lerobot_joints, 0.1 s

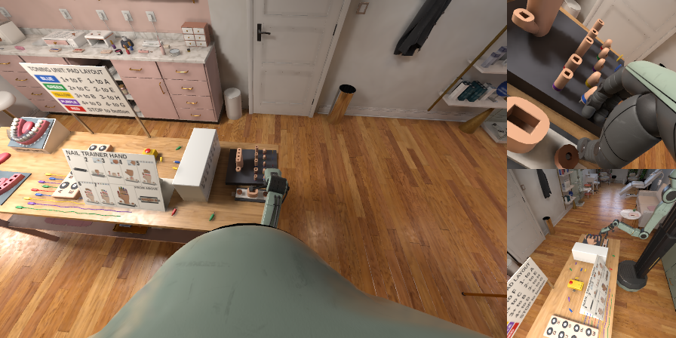R joints 20 0 106 7 -69 -10, 561 -133 896, 2 0 -100, 98 -18 2, 31, tips 18 35 147, 31 83 149, 9 89 150, -14 48 79. Torso joints 753. Base. Head -6 55. Camera 100 -6 1722, 57 -6 -82, -10 -99 0
{"j1.pos": 20.3, "j2.pos": 0.2, "j3.pos": 106.5, "j4.pos": 6.7, "j5.pos": -69.1, "j6.pos": -10.0, "grip.pos": 27, "thumb_x.pos": 18.0, "thumb_y.pos": 35.3, "thumb_z.pos": 146.8, "index_x.pos": 30.9, "index_y.pos": 82.7, "index_z.pos": 149.2, "middle_x.pos": 8.5, "middle_y.pos": 89.0, "middle_z.pos": 149.5, "ring_x.pos": -13.6, "ring_y.pos": 48.2, "ring_z.pos": 79.4, "t1.pos": 752.5, "forward.pos": 0.0, "left.pos": 0.0, "turn_left.pos": 0.0, "pan.pos": -5.9, "tilt.pos": 55.0}

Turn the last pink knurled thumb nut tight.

{"j1.pos": 21.6, "j2.pos": 0.4, "j3.pos": 105.8, "j4.pos": 7.0, "j5.pos": -69.7, "j6.pos": -10.9, "grip.pos": 42, "thumb_x.pos": 16.0, "thumb_y.pos": 26.3, "thumb_z.pos": 148.6, "index_x.pos": 30.7, "index_y.pos": 95.6, "index_z.pos": 150.8, "middle_x.pos": 8.2, "middle_y.pos": 90.6, "middle_z.pos": 150.4, "ring_x.pos": -13.6, "ring_y.pos": 48.5, "ring_z.pos": 79.3, "t1.pos": 752.2, "forward.pos": 0.1, "left.pos": 0.0, "turn_left.pos": 0.0, "pan.pos": -6.1, "tilt.pos": 55.0}
